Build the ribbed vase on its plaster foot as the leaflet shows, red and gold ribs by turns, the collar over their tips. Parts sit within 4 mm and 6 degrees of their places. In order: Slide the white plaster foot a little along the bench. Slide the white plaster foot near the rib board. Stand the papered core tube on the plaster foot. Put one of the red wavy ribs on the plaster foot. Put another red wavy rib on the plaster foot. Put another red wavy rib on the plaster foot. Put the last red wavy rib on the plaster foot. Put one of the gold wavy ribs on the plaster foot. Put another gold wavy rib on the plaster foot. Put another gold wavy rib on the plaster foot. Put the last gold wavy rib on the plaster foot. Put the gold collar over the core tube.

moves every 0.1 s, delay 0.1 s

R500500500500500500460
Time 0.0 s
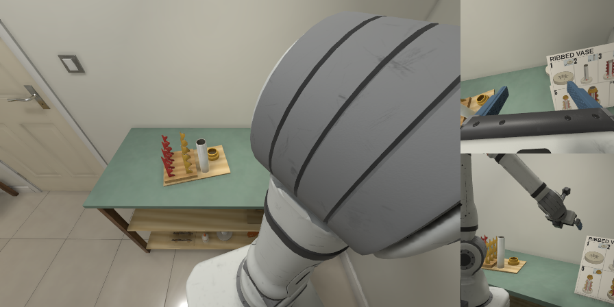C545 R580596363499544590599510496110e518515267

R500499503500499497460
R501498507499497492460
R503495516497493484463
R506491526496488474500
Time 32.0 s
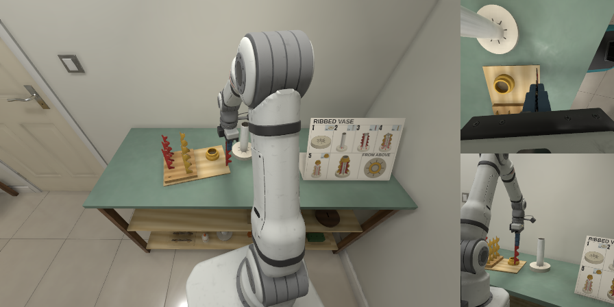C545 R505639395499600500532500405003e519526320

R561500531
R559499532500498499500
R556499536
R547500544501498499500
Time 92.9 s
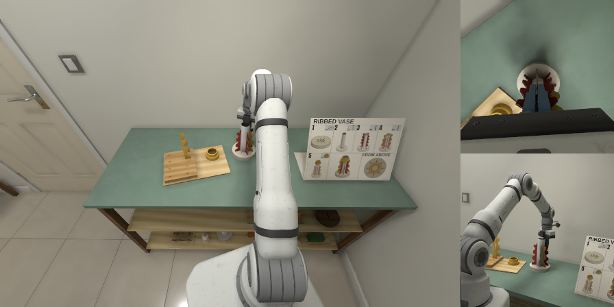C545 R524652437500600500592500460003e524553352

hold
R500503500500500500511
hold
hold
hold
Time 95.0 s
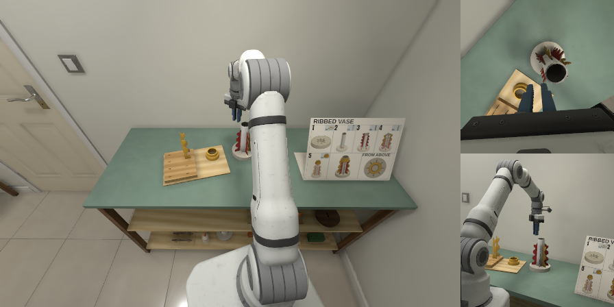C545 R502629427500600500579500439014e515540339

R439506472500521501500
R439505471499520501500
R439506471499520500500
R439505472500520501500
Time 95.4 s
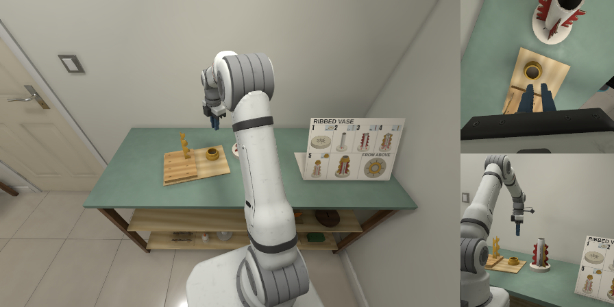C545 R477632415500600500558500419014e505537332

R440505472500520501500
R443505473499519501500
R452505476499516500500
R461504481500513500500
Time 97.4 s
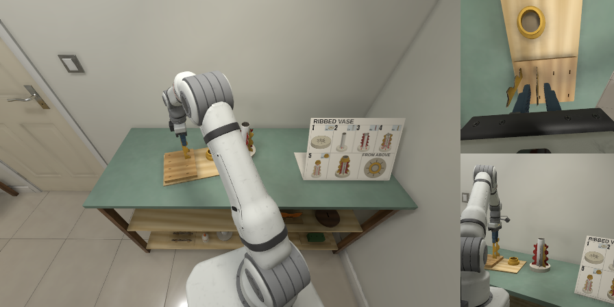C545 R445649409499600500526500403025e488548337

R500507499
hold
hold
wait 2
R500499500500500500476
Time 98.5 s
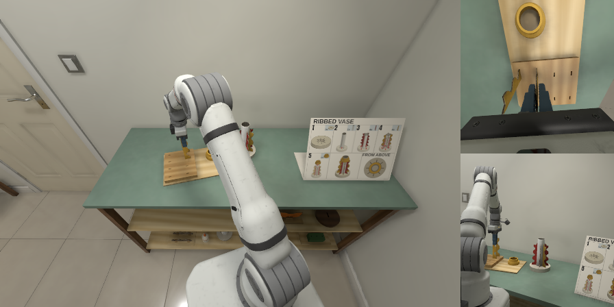C545 R445651409499600500525500403003e487548337

hold
hold
R500492500
R501483500
R502474499500502500500
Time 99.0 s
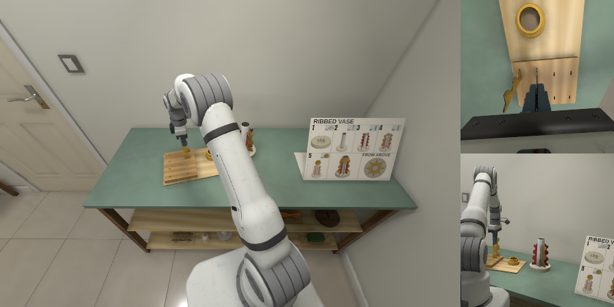C545 R445648409499600500526500403003e488547336

R505473498500504500500
R512480496500511500500
R521490494500520500500
R532497491499532500500
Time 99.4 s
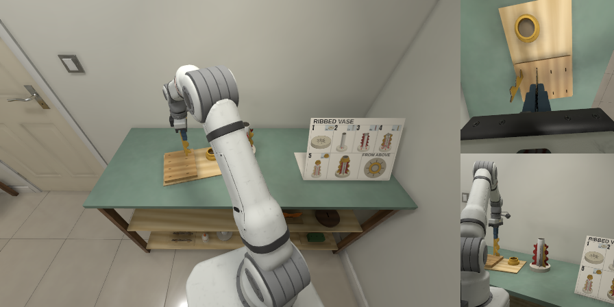C545 R450640408499600501510501400003e492542332

R541500488499540500500
R546501487499546500500
R549500487499548500500
R550500492500549500500
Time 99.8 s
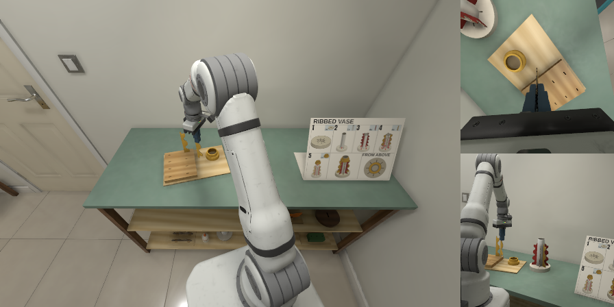C545 R468640403499600500449499414003e501534328

R550501497500549500500
R550501502499549500500
R550501506499549500500
R550500508499548499500
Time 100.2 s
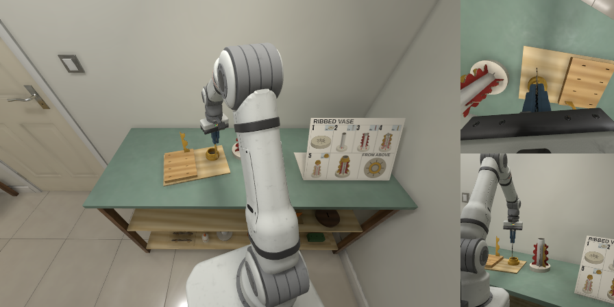C545 R489640403499600500405499469003e511531326

R548500508500546499500
R543501509500541500500
R537501511500534500500
R530502518500524500500
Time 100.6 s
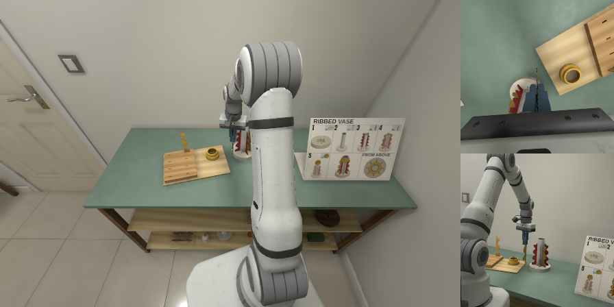C545 R507640407499600500404500527003e518531328

R524503526500514499500
R517506528500506500500
R511509524500502500500
R506510514
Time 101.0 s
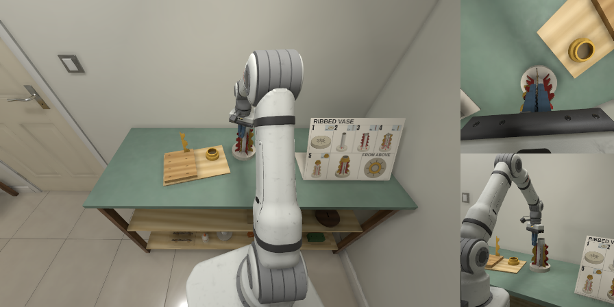C545 R515643417500600499408500540003e521537336

R503510506
R501507501
hold
hold
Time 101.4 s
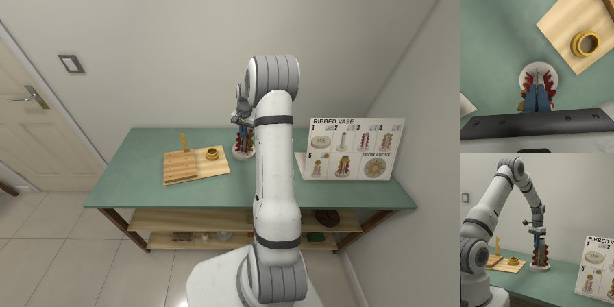C545 R516646419500600500408500540003e521539338

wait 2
R499500500
R498500501
R499501501
R500502500
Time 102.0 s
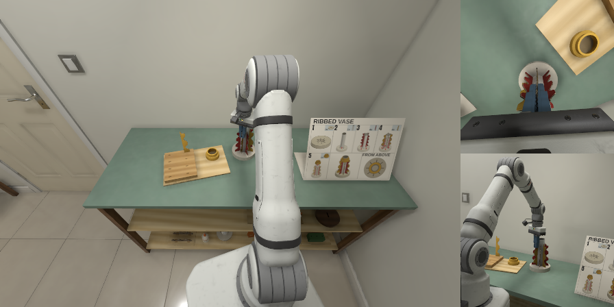C545 R515646419500600500408500540003e521539338

R500505500
R500508500
hold
R500506500
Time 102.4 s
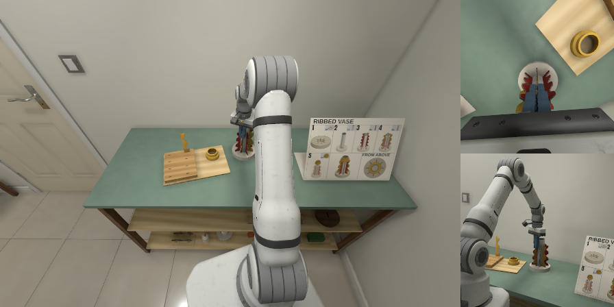C545 R515647419500600500408500540003e521540339

R500506500500500500500
hold
R500505500
R500501500
R500497500
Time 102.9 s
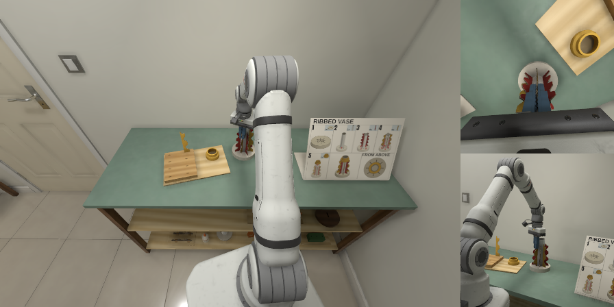C545 R515647419500600500408500540003e521539339

R500496500
R501497500
R501503500
R500508500
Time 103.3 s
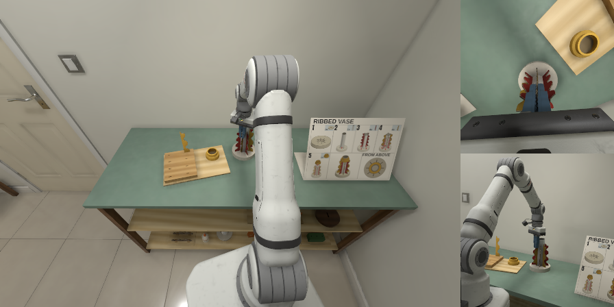C545 R515646419500600500408500540003e521539339

hold
R500502500
hold
hold
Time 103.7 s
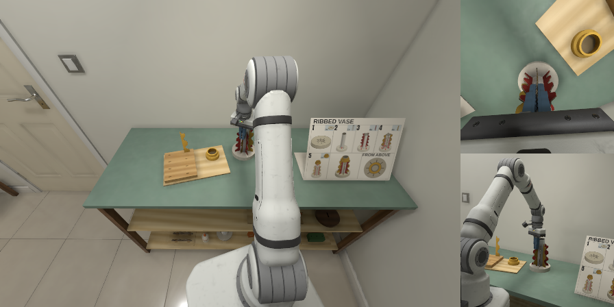C545 R515648419500600500408500540003e521540339

R500505500
R500509500
R500511500
R500509500
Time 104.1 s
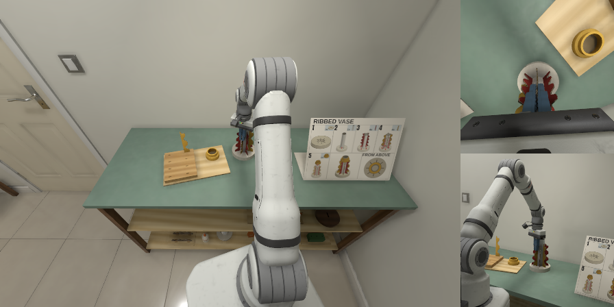C545 R516651419500600500408500540003e521541340

R500505500
hold
hold
R500502500500500500511
hold
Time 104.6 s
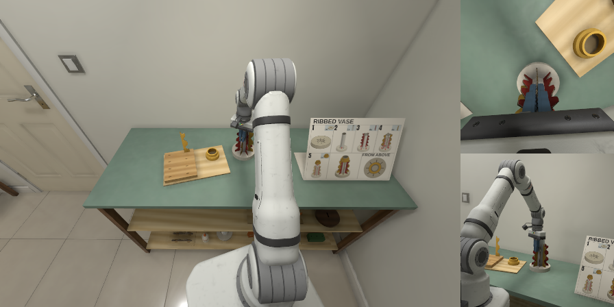C545 R515652419500600500408500540003e521541341

hold
hold
hold
hold
R500492500
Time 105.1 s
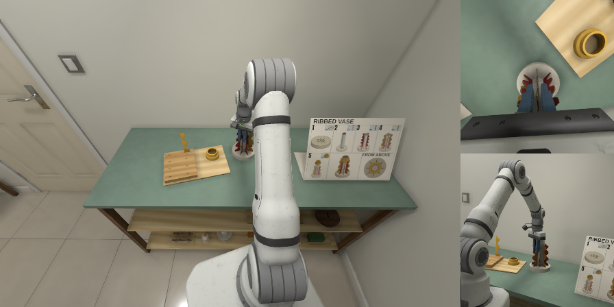C545 R515653419500600500408500540014e521541341

R500482500
R500469500
R499462499500499500500
R494464498500495500500
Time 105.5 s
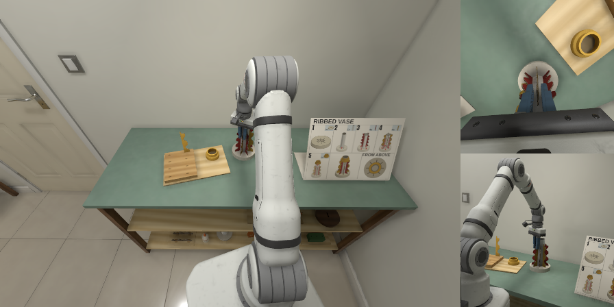C545 R515644419500600500408500540014e521538336

R488473498500489500500
R477486498500480500500
R467495497500471500500
R456499495500462499500
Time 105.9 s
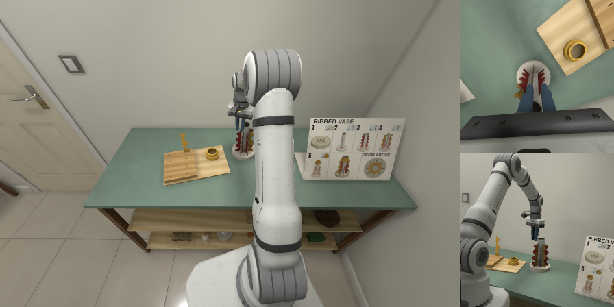C545 R508634419500600500402500519014e517535333

R449500495500456499500
R445500495500452500500
R445501495500451500500
R445501494500452500500
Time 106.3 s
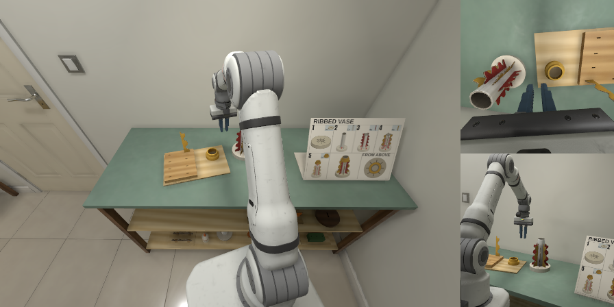C545 R487634416500600500410500456014e508537333

R445501494500452500500
R445500495500452500500
R446500495500452500500
R449500495500455500500
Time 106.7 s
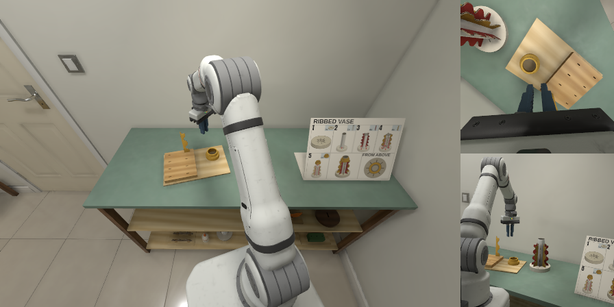C545 R464634414500600500459500409014e497541334

R455501495500460500500
R463500496500467500500
R471500497500474501500
R481500498501483501500
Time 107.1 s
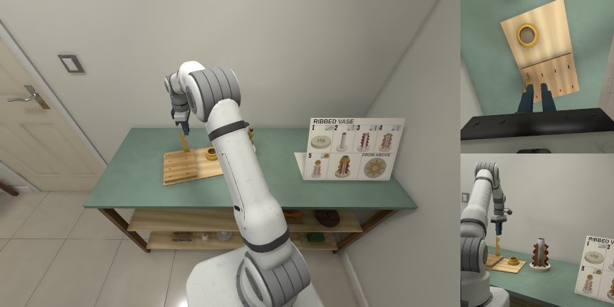C545 R447635412501600500512500401014e489545335

R489500499500490500500
R495499499500495500500
hold
hold
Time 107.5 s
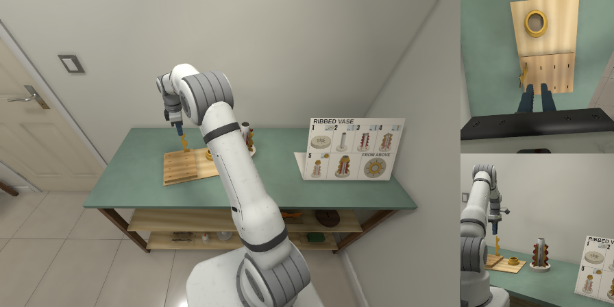C545 R442635412500600500526500403014e488546335

hold
R500500507500500500511
R499500515
R499503521
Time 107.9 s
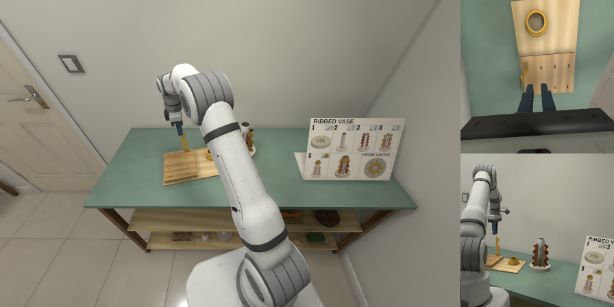C545 R442634414500600500526500403016e487548337

R499508522500501500500
R500516516
R500524508
R500528502
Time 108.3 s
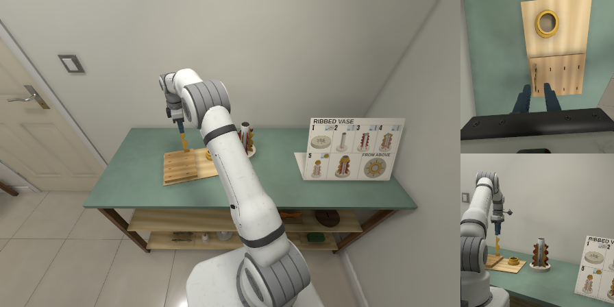C545 R442639421500600500525500403025e486555343

R500528499
R500522499
R500515499
hold
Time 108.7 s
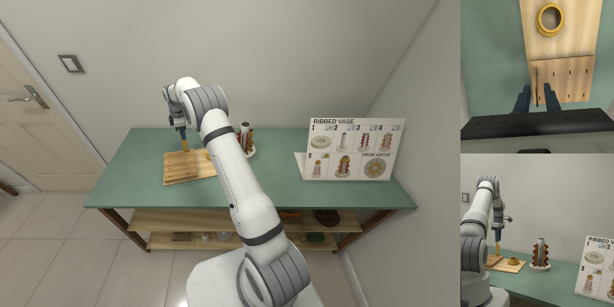C545 R442650421500600500525500403025e485558344

R500502500
hold
hold
R501499500500500500476
hold
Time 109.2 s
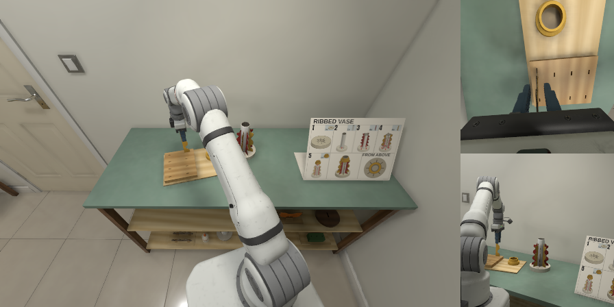C545 R442651421500600500525500403025e485558345

hold
hold
hold
hold
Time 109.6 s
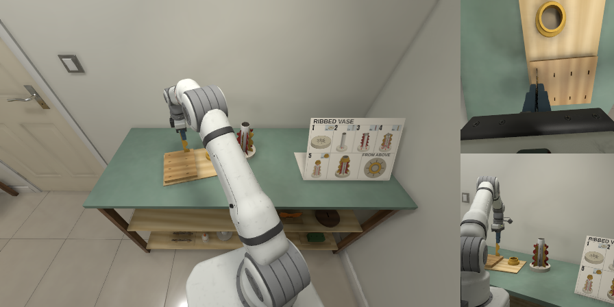C545 R442651421500600500525500403003e485558345

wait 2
R500492499
R500483499
R501474500500502500500
R503473501500505500500
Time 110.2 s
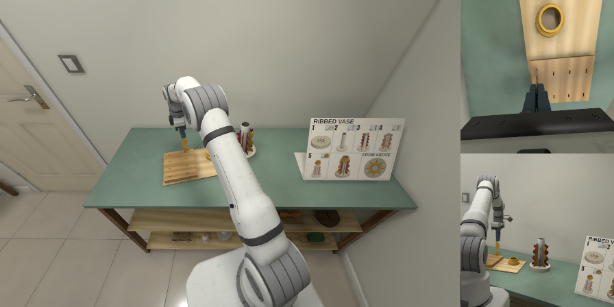C545 R442645421500600500524500403003e485556343

R507480503500514500500
R512489506500524500500
R517497509499535500500
R521499511499543501500
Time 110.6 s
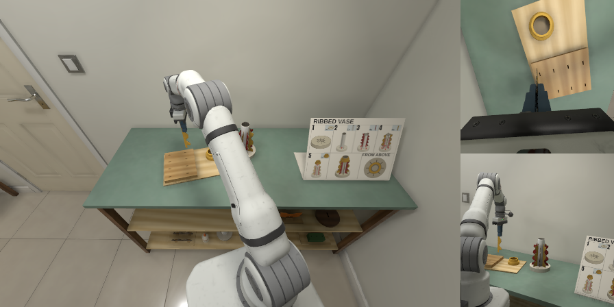C545 R447639424500600500492500400003e488554343

R524500512500547501500
R524500512500549500500
R524501513500549500500
R524501513500549500500
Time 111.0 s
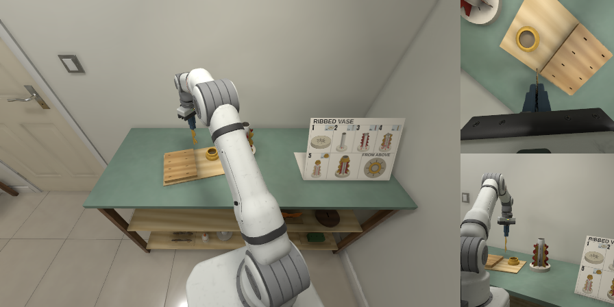C545 R456640429500600500430500429003e493555346

R525499513500550500500
R524499512500550500500
R524500512500549501500
R524500510500549501500
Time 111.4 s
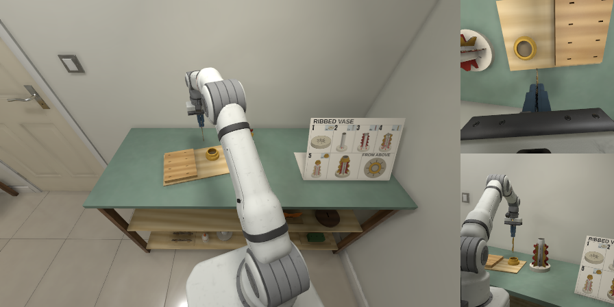C545 R467640434500600500400500492003e498556349

R525500508500550500500
R526500505500550500500
R527500503500549500500
R527499501500549501500
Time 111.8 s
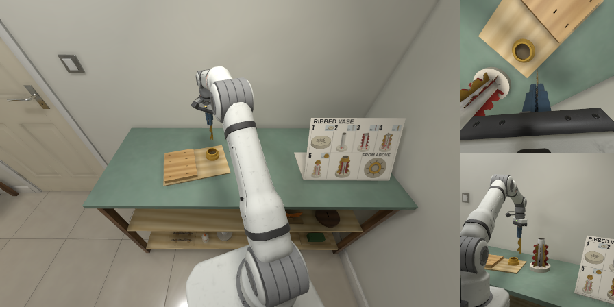C545 R477640437500600500420500560003e503555350

R527500501500549501500
R527501500500550500500
R527500501500550500500
R527499500500549500500
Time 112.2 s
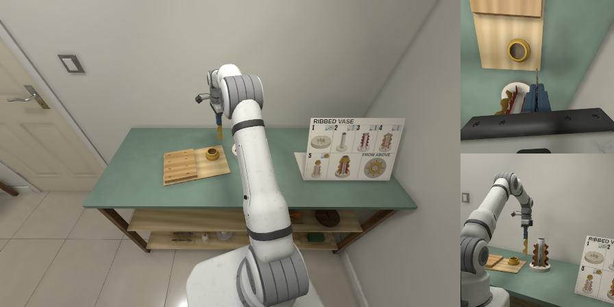C545 R489640437500600500479500598003e508553349

R526500500500544501500
R526501498500538500500
R528502494500528500500
R532502490500517500500
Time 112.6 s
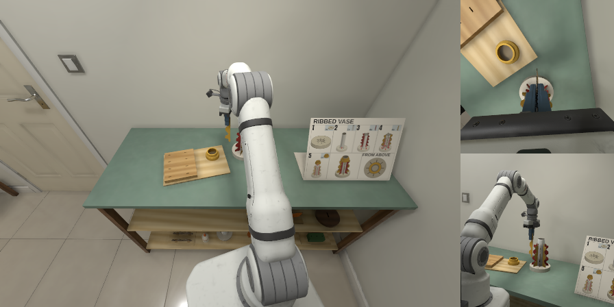C545 R500640436500600500533500594003e514550348

R530505489500508500500
R525508490
R514511494
R506511497
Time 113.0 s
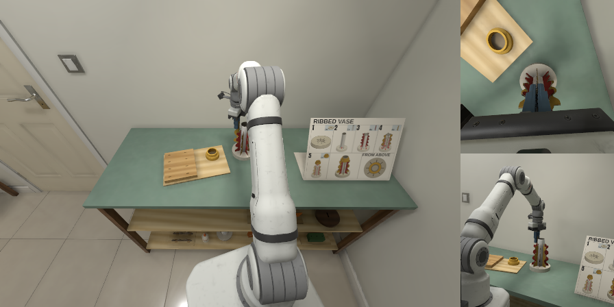C545 R510643432500600500540500592003e518547346

R501508499
hold
hold
hold
hold
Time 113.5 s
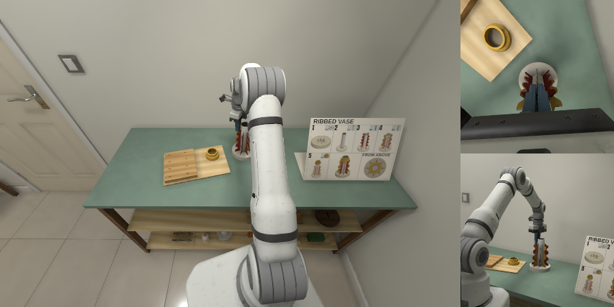C545 R510645432500600500540500592003e518547346

R500501499
R500503499
R500506500
R500508500
R500506500
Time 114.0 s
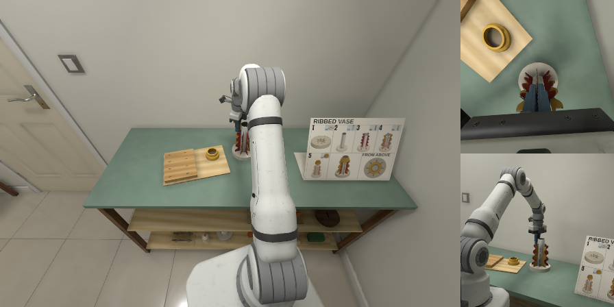C545 R510648432500600500540500592003e518548347

hold
hold
R501504499
R501509499
R500511500
